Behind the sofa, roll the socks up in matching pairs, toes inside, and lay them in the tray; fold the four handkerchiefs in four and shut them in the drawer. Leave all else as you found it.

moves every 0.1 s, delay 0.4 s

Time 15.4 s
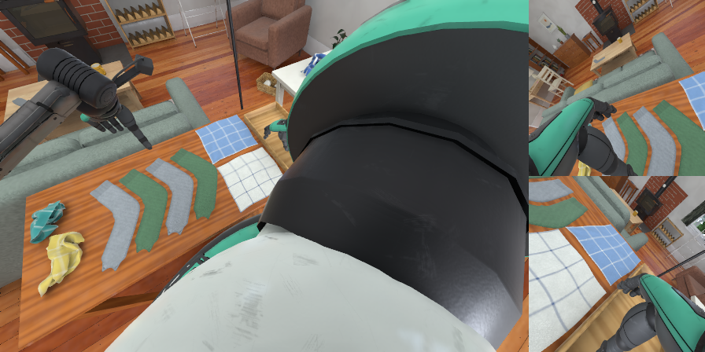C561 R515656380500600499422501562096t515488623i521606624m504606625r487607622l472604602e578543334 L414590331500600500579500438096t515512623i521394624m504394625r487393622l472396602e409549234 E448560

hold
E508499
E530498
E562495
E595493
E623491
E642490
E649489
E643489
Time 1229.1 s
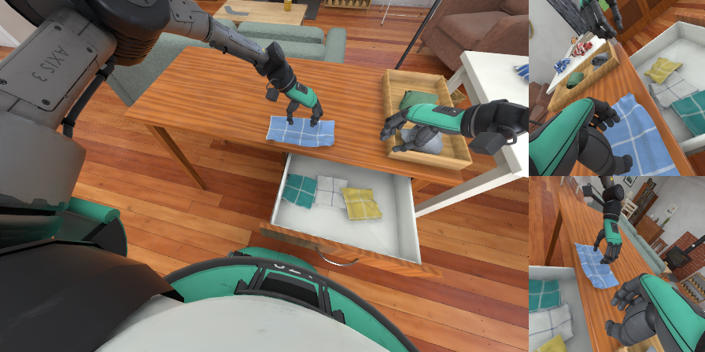C561 R579594323488599509446486583024t515527624i521566625m504566625r487567622l472568609e627531222 L529613363503600502401503516056t515489624i521418625m504418625r487418622l473415609e457521315 E515554

hold
L502506500
L503512501e501516501
L504516500500501500500e502521500
L503514501e503519500
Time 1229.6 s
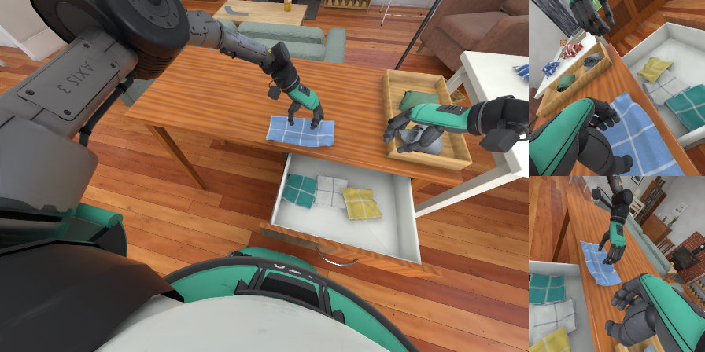C561 R581593322489599506444489582024t515527624i521566625m504566625r487567622l472568609e627531222 L530614364500600500402500521056t515489624i521418625m504418625r487418622l473415609e461526315 E515554

L502509500e502511500
L500503500500500501500e500505500
Le500501500
L500499500500500500500
L500500500
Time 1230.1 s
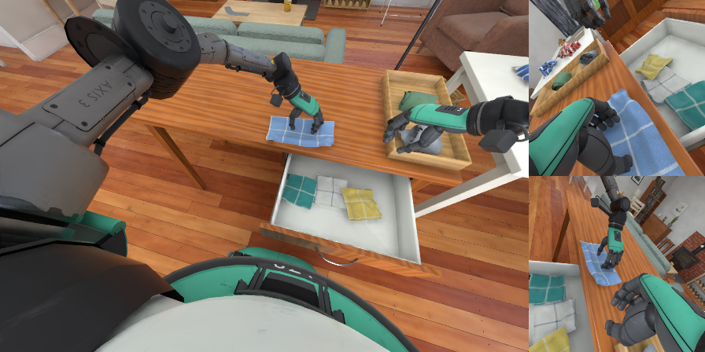C561 R581593322489599506444489582024t515527624i521566625m504566625r487567622l472568609e627531222 L532621364500600500402500522056t515489624i521418625m504418625r487418622l473415609e463533315 E515554

L500502500
L500503500
R500500500500499500500 L500503500
L500504500
L500504500
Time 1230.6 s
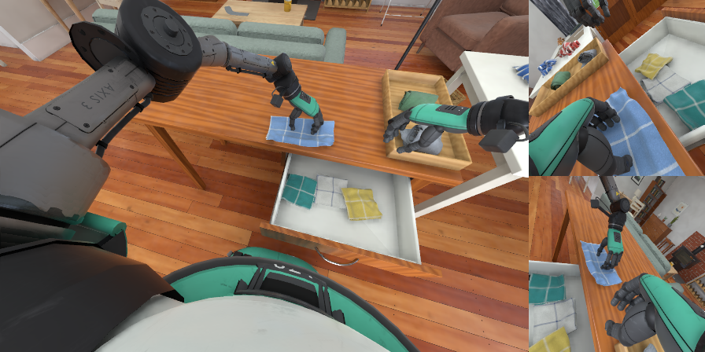C561 R581593322489599506444489582024t515527624i521566625m504566625r487567622l472568609e627531222 L531621364500600500402500522056t515489624i521418625m504418625r487418622l473415609e463534315 E515554

L499505499
hold
hold
Lt501494500i500505500m500504500r500505500l500505500
hold
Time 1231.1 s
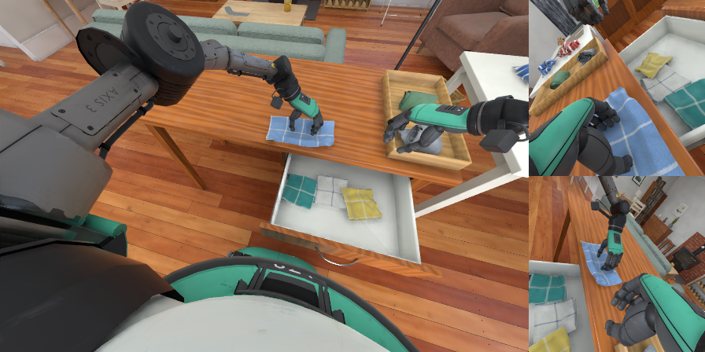C561 R581593322489599506443489581024t515527624i521566625m504566625r487567622l472568609e627531222 L532622364500600500402500522056t515489624i521418625m504418625r487418622l473415609e463536315 E515554

Lr500505500l500505500
Lt500495500i500505500m500504500r500505500l500505500
Lm500504500r500505500l500506500
L499504500t500496500i500505500r500505500l500505500
Lt500495500i500504500m500504500r500506500l500505500
Li500504500m500504500r500506500l500505500
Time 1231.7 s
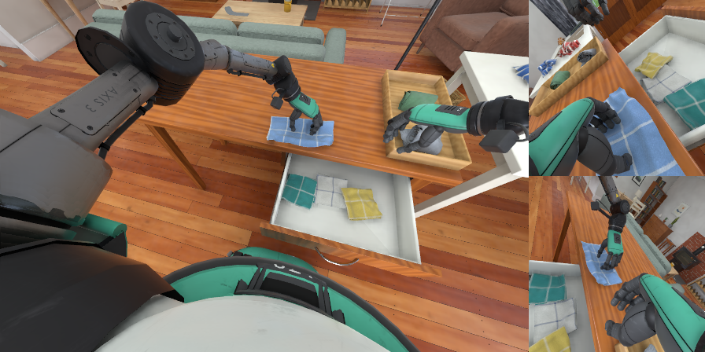C561 R581593322489599506443489581024t515527624i521566625m504566625r487567622l472568609e627531223 L532622364500600500402500522050t515486624i521421625m504421625r487422622l473420609e463536315 E515554

L500505499t500495500i500504500r500506500l500505500
Lt500495500i500504500m500504500r500506500l500505500
Lt500495500i500504500r500506500l500505500
L499504499t500495500i500504500m500504500r500506500l500505500
Lt500494500i500504500m500504500r500506500l500505500
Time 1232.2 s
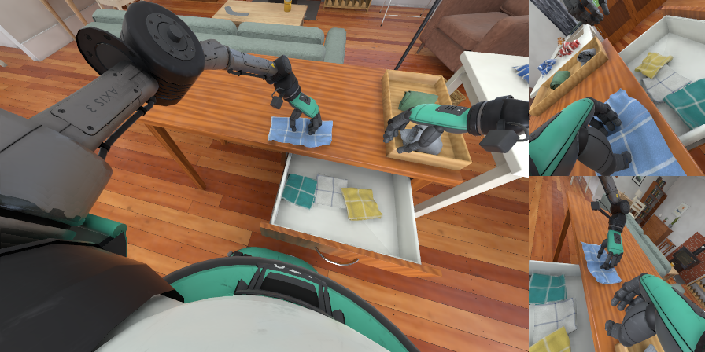C561 R581593322489599506443489581024t515527624i521566625m504566625r487567622l472568609e627531222 L532622364500600500402500522042t515483624i521426625m504427625r487431622l472428609e463536315 E515554

L499505500i500504500r500506500l500505500
Lt501494500i500504500m500504501r500506500l500505500
Lt500494500i500504500m500504501r500506500l500505500
L500504499t500494500i500504500m500504500r500506500l500505500
Lt500493500i500504500m500505500r500506499l500505500
